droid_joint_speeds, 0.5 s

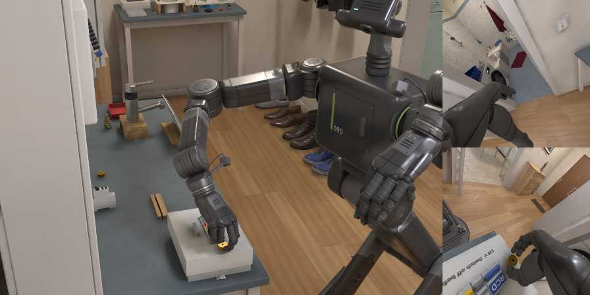R joints 81 28 -94 84 112 -56 -55, 455 -20 97, 0 -1 -100, -18 98 -1, 28, tips 15 25 124, 23 68 126, 7 68 125, -10 40 66, -22 39 60. L joints 95 74 -45 97 83 -104 19, 409 445 446, 0 0 -100, -100 0 0, 96, tips 15 12 123, 21 -106 124, 4 -106 125, -13 -107 122, -28 -104 102. Torso joints 316. Base. Camera 1105 1034 991, -47 -76 -45, -86 52 1

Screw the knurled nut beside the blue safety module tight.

[0.05, -0.75, -0.04, -1.05, 0.10, -1.40, -2.09, 0.71, 0.000, 0.000, 0.000, 0.000, 0.000, 0.000, 0.000, 0.000, 0.000, 0.000, 0.000, 0.000, 0.000, 0.000, 0.000, 0.01, -0.01, 0.00, 0.00, 0.00, -0.01, 0.00, 0.00, 0.000, 0.000, 0.000, 0.000, 0.000, 0.000, 0.000, 0.000, 0.000, 0.000, 0.000, 0.000, 0.000, 0.000, 0.000, -0.003, 0.000, 0.000, 0.000]
